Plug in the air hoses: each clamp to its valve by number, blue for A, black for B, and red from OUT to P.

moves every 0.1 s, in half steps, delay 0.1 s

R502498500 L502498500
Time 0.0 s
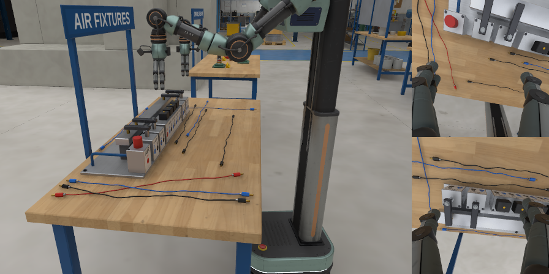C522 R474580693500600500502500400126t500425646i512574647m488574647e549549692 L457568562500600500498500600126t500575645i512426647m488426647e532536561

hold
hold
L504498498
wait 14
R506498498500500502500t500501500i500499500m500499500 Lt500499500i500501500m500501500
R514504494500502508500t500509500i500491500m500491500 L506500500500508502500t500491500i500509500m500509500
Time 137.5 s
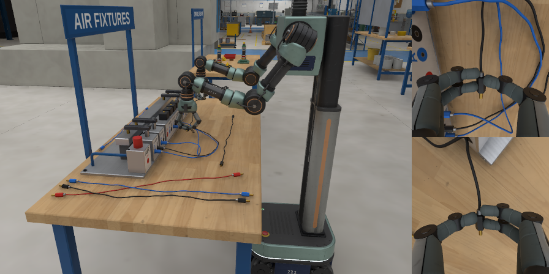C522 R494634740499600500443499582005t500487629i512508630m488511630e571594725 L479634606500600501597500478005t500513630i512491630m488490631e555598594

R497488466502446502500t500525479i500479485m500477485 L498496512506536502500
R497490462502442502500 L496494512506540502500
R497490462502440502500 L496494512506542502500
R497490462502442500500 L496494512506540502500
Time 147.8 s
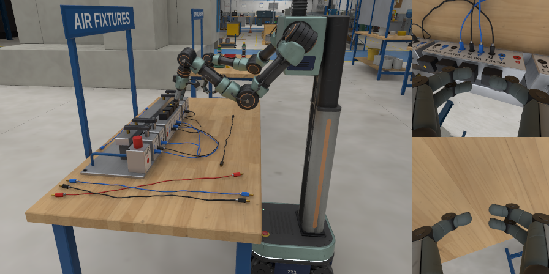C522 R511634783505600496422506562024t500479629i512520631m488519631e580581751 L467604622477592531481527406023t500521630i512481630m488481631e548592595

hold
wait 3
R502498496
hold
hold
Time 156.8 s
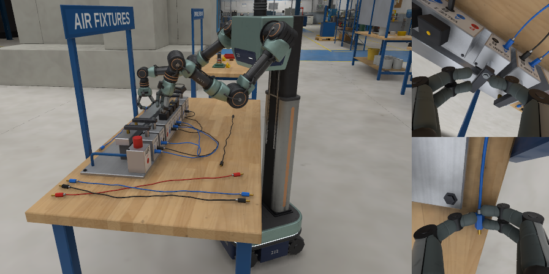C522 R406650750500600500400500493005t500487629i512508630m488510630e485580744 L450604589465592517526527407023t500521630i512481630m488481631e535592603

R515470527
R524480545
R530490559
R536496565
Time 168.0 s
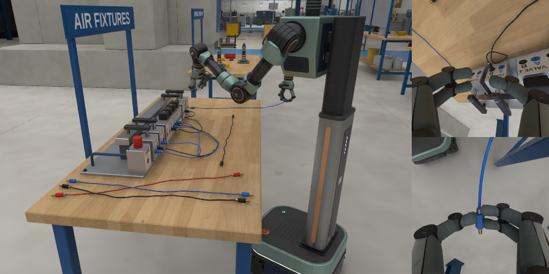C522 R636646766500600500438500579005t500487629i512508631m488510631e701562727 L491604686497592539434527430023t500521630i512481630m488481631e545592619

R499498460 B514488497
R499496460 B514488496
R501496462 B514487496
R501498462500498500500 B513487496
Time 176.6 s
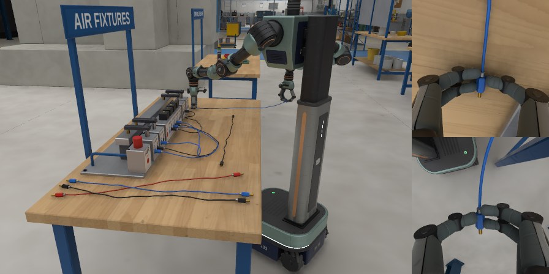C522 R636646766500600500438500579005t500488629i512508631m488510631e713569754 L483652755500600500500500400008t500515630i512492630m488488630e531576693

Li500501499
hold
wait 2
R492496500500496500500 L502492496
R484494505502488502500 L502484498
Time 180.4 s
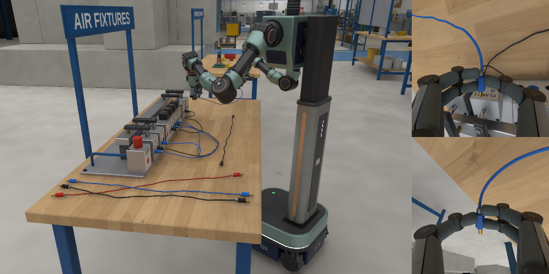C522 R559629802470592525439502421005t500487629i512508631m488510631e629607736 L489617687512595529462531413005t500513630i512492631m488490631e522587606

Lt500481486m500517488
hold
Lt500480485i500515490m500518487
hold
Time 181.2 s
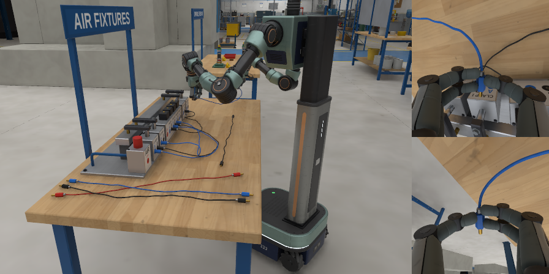C522 R558629802470592526440503420005t500487629i512508631m488510631e629607737 L489617686512595528462530412005t500513630i512492631m488490631e522587606

hold
hold
Lt500477481i500518488m500521484 B499502501
B495509508
B489522518
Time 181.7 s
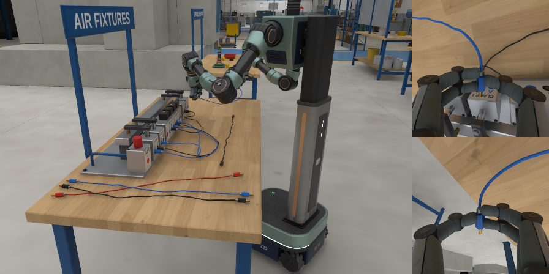C522 R558629802470592526440503420005t500487629i512508631m488510631e629607737 L489617686512595528462530412005t500513631i512492631m488490631e522588606

B482535530
Lt500476480i500519487m500522483 B476546539
L497500484 B472552544
Lt500475479i500520486m500523482 B471554546
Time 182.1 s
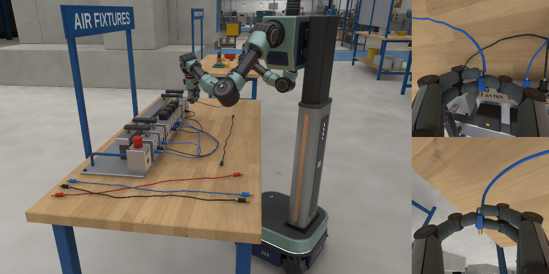C522 R545630784468592523446502416005t500487629i512508631m488510631e620607723 L485617663510596528469530410005t500513631i512492631m488490631e523587585

B472552544
B476545539
B481535531
B488523521
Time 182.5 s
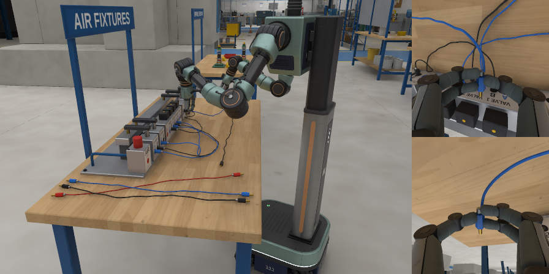C522 R525629748466592519457503410005t500487629i512508631m488510631e608607699 L481617620506595530481530407005t500513631i512492631m488490631e529587550

B495510509
hold
hold
hold
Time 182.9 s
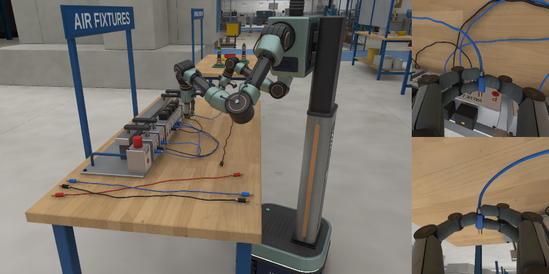C522 R521629738465592518460503408005t500487629i512508631m488510631e605607692 L481617609505595530484530406005t500513631i512492631m488490631e532588540

hold
hold
hold
hold
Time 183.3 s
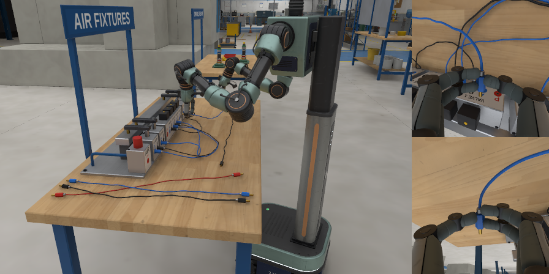C522 R521629738465592518460503408005t500487629i512508631m488510631e605607692 L481617609505595530484530406005t500513631i512492631m488490631e532587540

hold
hold
hold
L496508504
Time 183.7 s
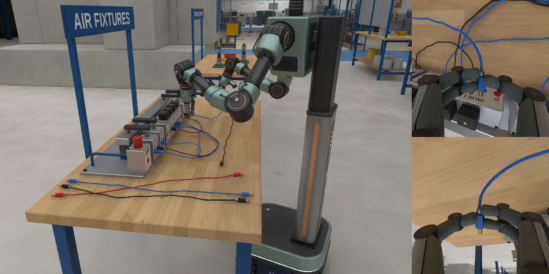C522 R521629738465592518460503408005t500487629i512508631m488510631e605607692 L481617609505595530484530406005t500513631i512492631m488490631e532588540

L486522510
L473542519
L465556525
L467566525
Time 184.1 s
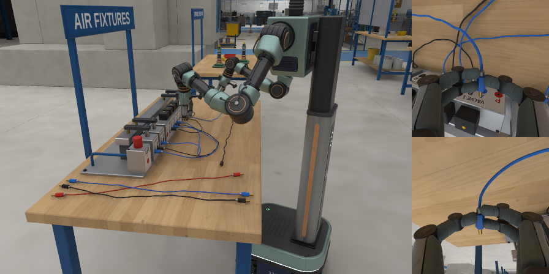C522 R521629738465592518460503408005t500487629i512508631m488510631e605607692 L478622611505595530484530406005t500513631i512492631m488490631e533592546

L471564517
L478556509
L486546504
L494532502t500475478i500519487m500523481
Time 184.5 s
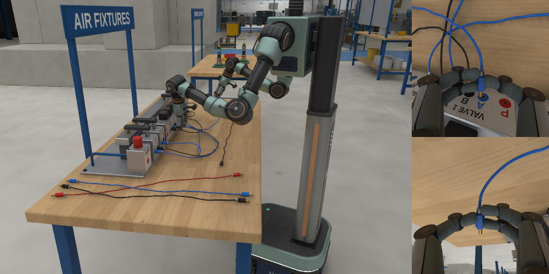C522 R521629738465592518460503408005t500487629i512508631m488510631e605607692 L471635615506595530484530406005t500513631i512492631m488490631e534598557

L498518500
L500506500
hold
hold
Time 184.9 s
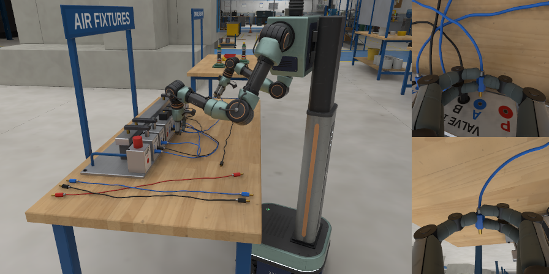C522 R521629738465592518460503408005t500487629i512508631m488510631e605607692 L470640615505595530484530406005t500513631i512492631m488490631e535599559

hold
L498498500
L494498500
L488498502498502502500
L484498503
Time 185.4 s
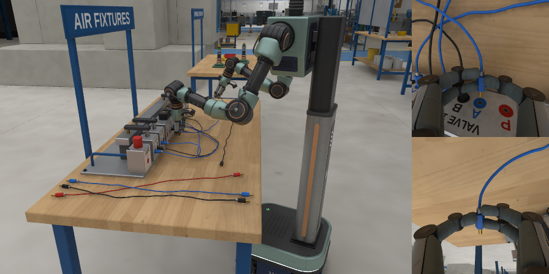C522 R521629738465592518460503408005t500487629i512508631m488510631e605607692 L469641615505595529484530406005t500513631i512492631m488490631e535599560

L482496503500502502500
L484496503
L482496503
L480496505
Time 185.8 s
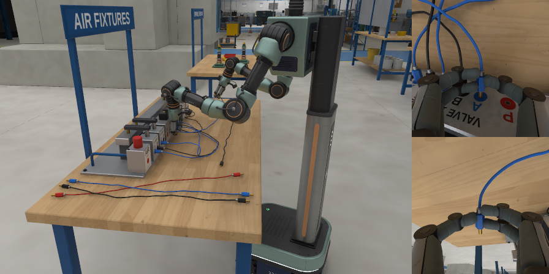C522 R521629738465592518460503408005t500487629i512508631m488510631e605607692 L465640616504596529483529406005t500513631i512492631m488490631e532599562

L476496505
L470494505
L464494507
L458492507t500475477i500520485m500522484
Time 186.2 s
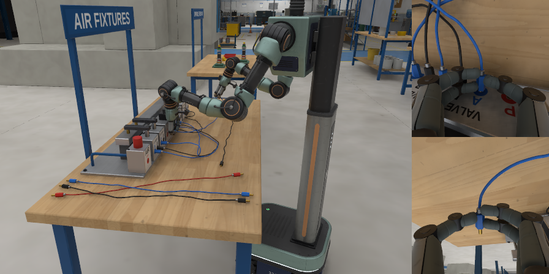C522 R521629738465592518460503408005t500487629i512508631m488510631e605607692 L462640617505596529483529406005t500513631i512492630m488490631e529598565

L460492507
L456492508
hold
hold
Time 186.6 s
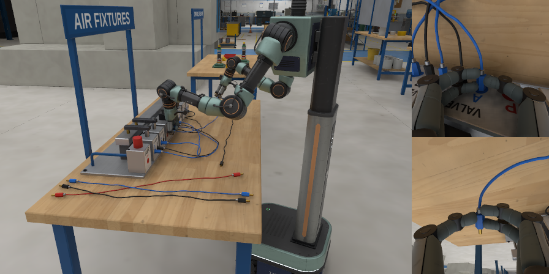C522 R522629738464592518460502408005t500487629i512508631m488510631e605607692 L461640617506596529483529406005t500513631i512492631m488490631e527597568

hold
hold
L468494505
L482496503
L494496500
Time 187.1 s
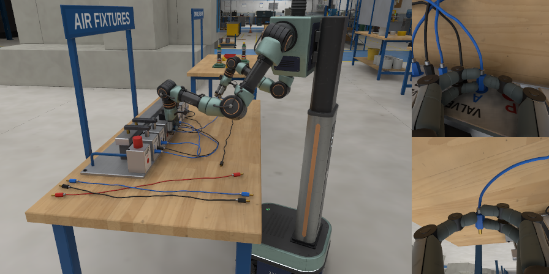C522 R522629738464592518460502408005t500487629i512508631m488510631e605607692 L461640617506596529483529406005t500513631i512492631m488490631e528597567

L504498500
L506498500
hold
hold
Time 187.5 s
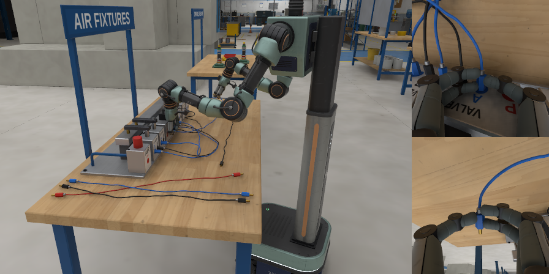C522 R520630739465592518460503408005t500487629i512508631m488510631e604607692 L461640617504596529483529406005t500513631i512492630m488490631e529598565

hold
hold
hold
hold
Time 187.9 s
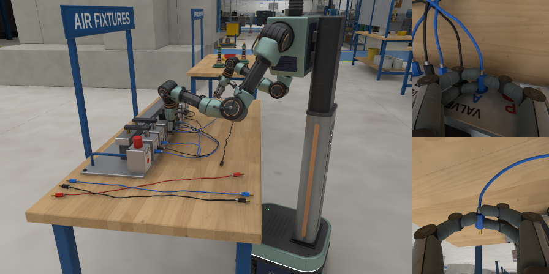C522 R521629738465592518460503408005t500487629i512508631m488510631e605607692 L461640617504596529483529406005t500513631i512492630m488490631e530598565

Rt500523480 Lt500479483i500517489m500518488
Lt500491494i500507496m500508496
Lt500501500i500499500m500499500
Lt500502500i500498500m500498500
Lt500503500i500496500m500497500
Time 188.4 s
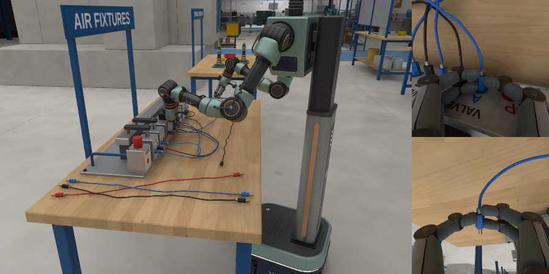C522 R521629738465592518460503408005t500487629i512508631m488510631e605607692 L462640617504596529483529406005t500513631i512492631m488490631e530598565

Lt500504500i500495500m500496500
Lt500509499i500490500m500491499
Lt500506499m500493499
hold
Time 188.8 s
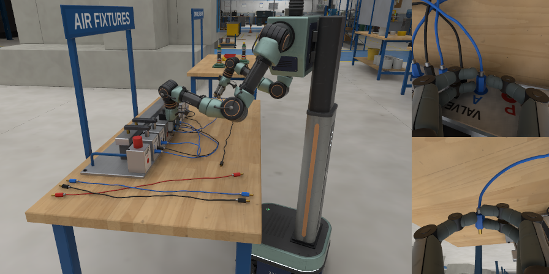C522 R521629738465592518460503408005t500487629i512508631m488510631e605607692 L462640617504596529483529406015t500518631i512487631m488485631e530598565

Lt500500499
hold
Lt500499500
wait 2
L500498500
hold
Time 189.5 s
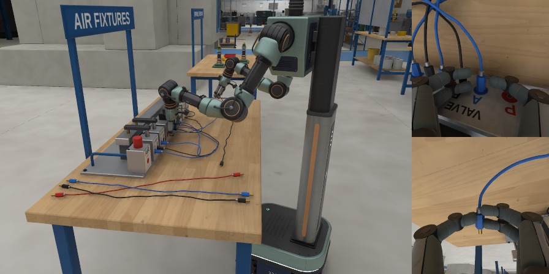C522 R521629738465592518460503408005t500487629i512508631m488510631e605607692 L462641617504596529483529406023t500521630i512481631m488480631e530598565

L500496500
L500492500
L502484496
L504472492
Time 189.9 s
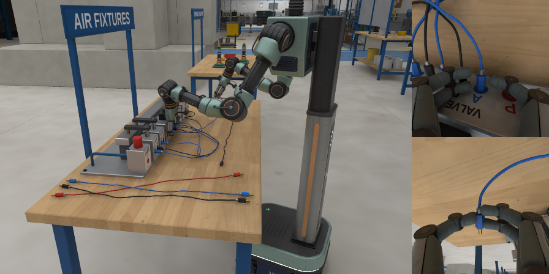C522 R521629738465592518460503408005t500487629i512508631m488510631e605607692 L461640617504596529483529406023t500521630i512481631m488480631e529598565

L506462490
L512454490
L520450489
L520458491
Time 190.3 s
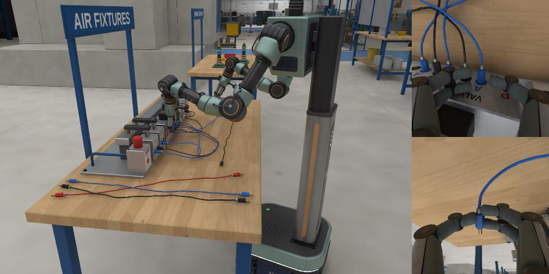C522 R521629738465592518460503408005t500487629i512508631m488510631e605607692 L462633615504596529483529406023t500521630i512481631m488480631e528596561

L518468495
L510482500
hold
hold
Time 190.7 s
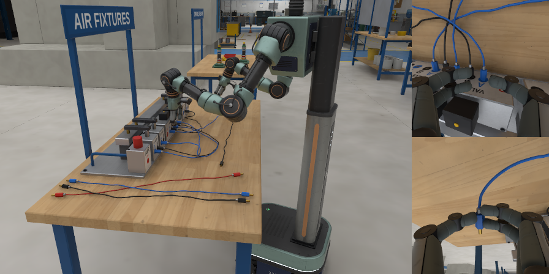C522 R521629738465592518460503408005t500487629i512508631m488510631e605607692 L465627614504596529483529406023t500521630i512481631m488480631e528595557

hold
L504498500
B499505505
B496516516
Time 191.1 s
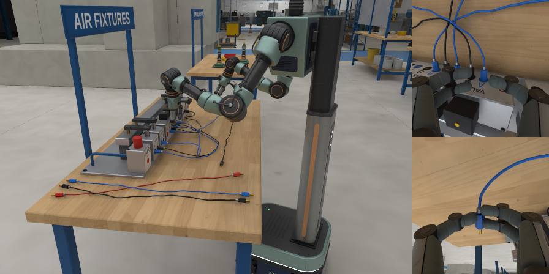C522 R521629738465592518460503408005t500487629i512508631m488510631e605607692 L466627614504596529483529406023t500521630i512481631m488480631e528595557

B492532531
B488546544
B486555553
B485556555
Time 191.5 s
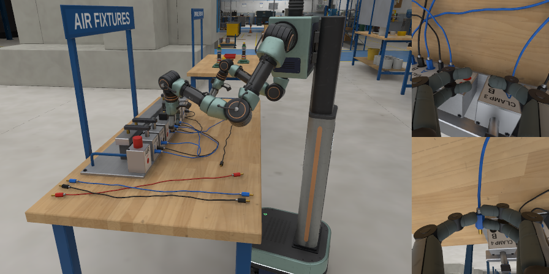C522 R507630716463592514470502405005t500487629i512508631m488510631e597607680 L464626586501596529492529405023t500521630i512480631m488480631e531595539

B486552551
B489541541
B493527527
B497509511
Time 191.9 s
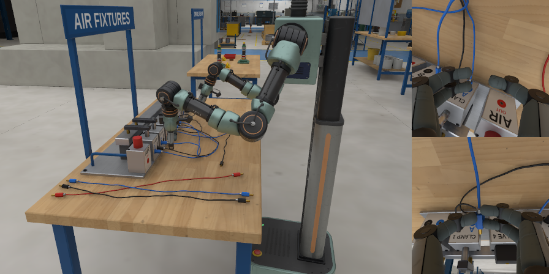C522 R491629678462592510483503402005t500487629i512508631m488510631e584607655 L466627544497595530505530405023t500521630i512480631m488480630e540595507

L500496512
hold
hold
hold
